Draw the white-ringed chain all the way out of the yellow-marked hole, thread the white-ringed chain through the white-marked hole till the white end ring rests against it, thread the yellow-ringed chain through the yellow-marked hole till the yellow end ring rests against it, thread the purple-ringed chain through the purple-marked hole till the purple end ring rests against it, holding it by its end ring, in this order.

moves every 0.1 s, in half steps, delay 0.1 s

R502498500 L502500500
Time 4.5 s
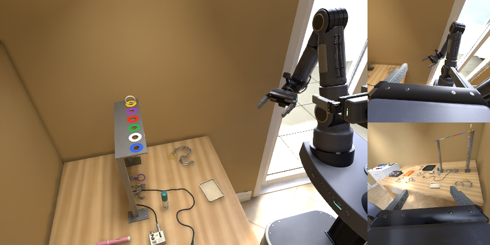C539 R591664468430523433434514574110e635575486 L595586380495532594599488509110e676569318

R502494500 L502494500
R502482500e500482500 L502480500e500482500
R502464500e500466502 L502464498e500464500
R500452500e502454498 L502452498e500456500
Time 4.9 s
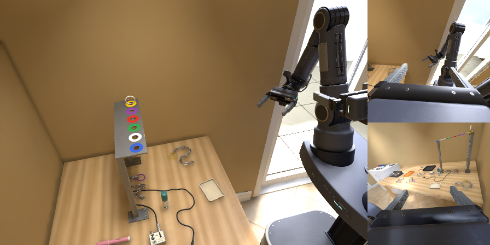C539 R591661468430523433434515574110e635574485 L595583380495532594599488509110e676568318

R500450500e502454491 L502452500e500460500
R502450498e500454492 L502452500e500458500
R502456498e500458500 L502456500e500458500
R502462500e499462504 L502462500e500458500
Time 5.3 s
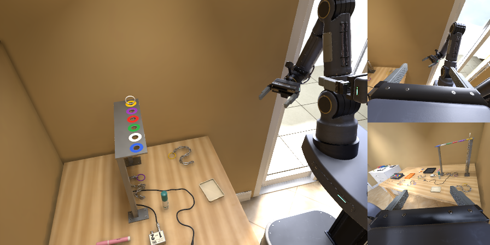C539 R591650468430523433434514574110e635564484 L595573380495532594599488509110e676558318

R502470500e497466513 L502470500e500458500
R502484500e497482515 L502484498e500472500
hold
hold
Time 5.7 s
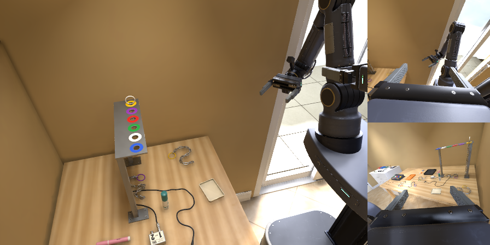C539 R591646468429523433434515574110e635557486 L595568380495532594599488509110e676550318

hold
L502498500
hold
B505500501
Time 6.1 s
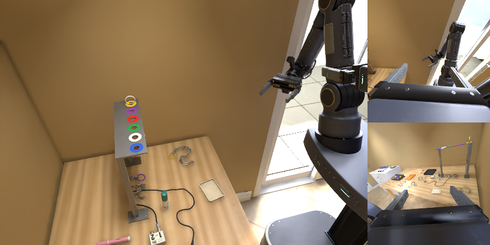C539 R591645468430523433434514574110e635557486 L595568380495532594599488509110e676551318

B515501503
B527502505
L493502495 B538503506
B547503508
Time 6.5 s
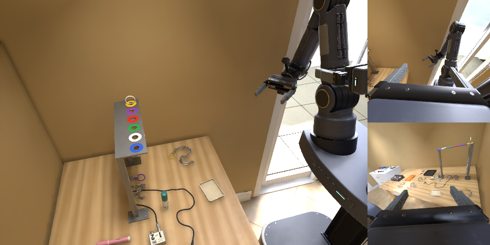C539 R583645465430522432433514573110e628557484 L588568377494533594599488510110e671551316

B555504509
B561504510
B564505511
B565505512
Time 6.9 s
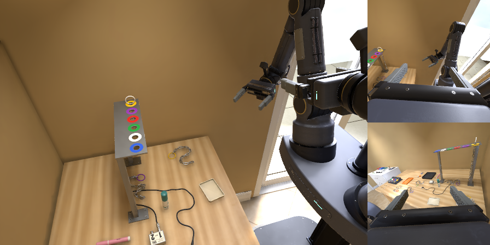C539 R557645455432522430431515571110e604557476 L565568367491532594598488513110e651551309

B565505511
B561504510
B555504510
B549503509
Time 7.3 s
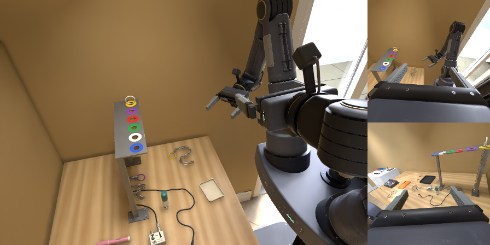C539 R529645442435523428429515569110e575557465 L539568355488532594598488516110e627551300

B539503507
B528502505
B517501503
hold
